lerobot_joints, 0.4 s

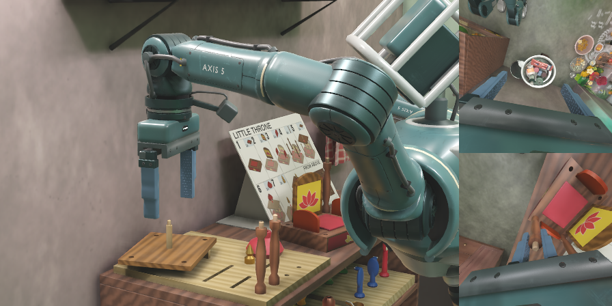R joints 99 107 -85 99 -90 104 -124, 265 -593 947, 0 0 -100, 90 43 0, 23. L joints -1 127 18 103 129 -95 21, 356 382 1113, 0 0 -100, 0 100 0, 110. Torso joints 318. Base. Camera -118 1357 1403, 36 -91 -20, -93 -37 0
{"right_j1.pos": 99.1, "right_j2.pos": 106.8, "right_j3.pos": -85.1, "right_j4.pos": 98.6, "right_j5.pos": -90.5, "right_j6.pos": 103.9, "right_j7.pos": -123.8, "right_grip.pos": 21, "left_j1.pos": -1.4, "left_j2.pos": 126.7, "left_j3.pos": 18.0, "left_j4.pos": 102.9, "left_j5.pos": 129.4, "left_j6.pos": -95.0, "left_j7.pos": 21.1, "left_grip.pos": 100, "t1.pos": 317.6, "forward.pos": 0.0, "left.pos": 0.0, "turn_left.pos": 0.0}

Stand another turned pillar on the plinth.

{"right_j1.pos": 98.3, "right_j2.pos": 107.1, "right_j3.pos": -86.5, "right_j4.pos": 98.4, "right_j5.pos": -90.4, "right_j6.pos": 101.8, "right_j7.pos": -124.2, "right_grip.pos": 0, "left_j1.pos": -1.6, "left_j2.pos": 127.0, "left_j3.pos": 18.3, "left_j4.pos": 102.7, "left_j5.pos": 129.6, "left_j6.pos": -94.9, "left_j7.pos": 21.2, "left_grip.pos": 100, "t1.pos": 316.9, "forward.pos": -0.1, "left.pos": -0.2, "turn_left.pos": 0.0}
